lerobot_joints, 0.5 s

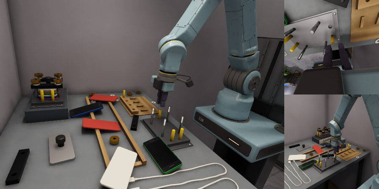R joints 0 22 -3 128 -7 33 -12, 444 -16 85, 2 -1 -100, -1 -100 1, 17. Torso joints 516. Camera 769 461 318, -42 -84 -34, -91 41 11
{"j1.pos": -0.4, "j2.pos": 22.1, "j3.pos": -3.0, "j4.pos": 128.2, "j5.pos": -7.3, "j6.pos": 33.4, "j7.pos": -11.6, "grip.pos": 23, "t1.pos": 515.9}

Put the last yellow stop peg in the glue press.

{"j1.pos": 12.1, "j2.pos": 24.2, "j3.pos": -3.4, "j4.pos": 118.4, "j5.pos": -9.2, "j6.pos": 42.8, "j7.pos": -27.3, "grip.pos": 23, "t1.pos": 515.8}
